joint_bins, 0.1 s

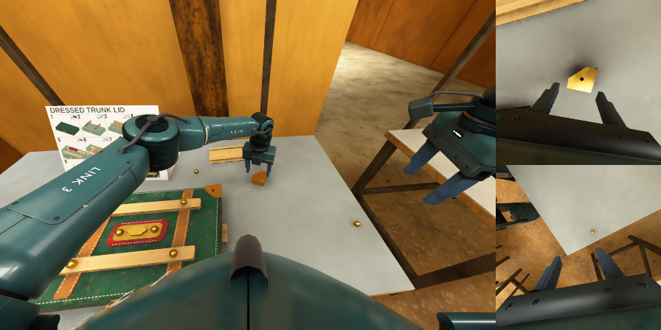R joints 87 81 -62 128 -73 111 -30, 310 -332 302, -1 0 -100, 98 -18 -1, 64. L joints 85 -7 -109 45 -80 73 35, 551 -39 72, 0 0 -100, -28 -96 0, 69. Torso joints 418. Base. Head 0 45. Camera 110 0 548, 71 0 -71, 0 -100 0

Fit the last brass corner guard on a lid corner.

128 128 128 128 128 128 128 149 124 126 127 123 127 126 126 161 128 128 128 128 128 128
